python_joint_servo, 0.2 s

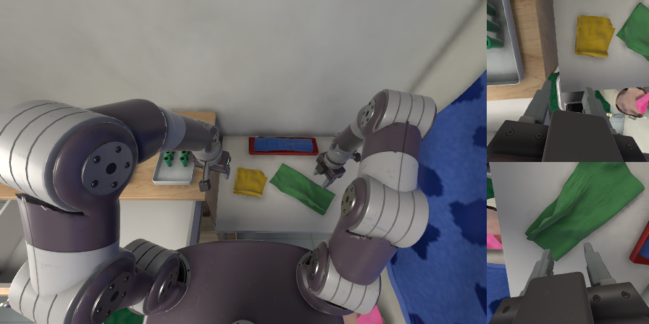R joints 19 30 28 97 3 24 -131, 424 -311 123, 2 1 -100, 94 33 3, 52. L joints -20 -9 34 114 -2 30 7, 363 83 269, 19 -5 -98, -25 -97 0, 53. Torso joints 739. Base. Head 0 55. Camera 14 -1 827, 57 0 -82, 0 -100 0
right.servo_j([0.336, 0.523, 0.494, 1.686, 0.052, 0.422, -2.291])
right.gripper.move(0.052)
left.servo_j([-0.350, -0.159, 0.599, 1.991, -0.041, 0.518, 0.131])
left.gripper.move(0.053)
torso.move(0.739)
base.move(0.000, 0.000, 0.000)
head.move(0.001, 0.961)

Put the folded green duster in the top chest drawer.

right.servo_j([0.325, 0.578, 0.482, 1.631, 0.073, 0.460, -2.394])
left.servo_j([-0.485, -0.065, 0.608, 1.911, -0.025, 0.487, 0.194])
head.move(0.003, 0.961)
